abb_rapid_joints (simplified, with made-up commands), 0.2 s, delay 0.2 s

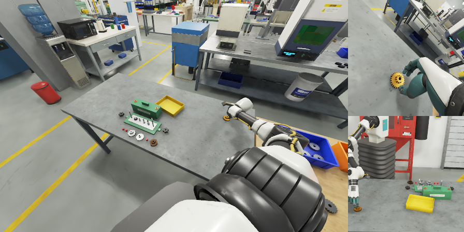R joints -12 62 65 41 -37 46, 313 -746 48, 0 0 -100, 62 -79 0, 35, tips 15 22 124, 23 72 125, 7 72 125, -10 40 66, -21 39 60. Torso joints 457. Base. Head -36 47. Camera 54 -53 708, 55 -39 -74, -58 -81 0
MoveAbsJ [-11.8,62.4,64.8,41.3,-37.4,46.0], v10, fine, tool0;
g_MoveTo 35.3;
Set_thumb [14.6,21.5,124.1];
Set_index [23.3,71.9,125.3];
Set_middle [6.7,71.9,125.1];
Set_ring [-9.9,40.0,66.0];
Set_little [-21.0,38.9,59.9];
Set_torso [457.0];
Set_base [0.0,0.0,0.0];
Set_head [-35.5,47.3];

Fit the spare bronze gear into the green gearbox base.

MoveAbsJ [-5.3,58.1,60.1,38.9,-38.2,40.7], v150, fine, tool0;
g_MoveTo 35.5;
Set_thumb [14.7,21.6,124.1];
Set_ring [-9.9,40.1,66.0];
Set_little [-20.7,38.8,60.0];
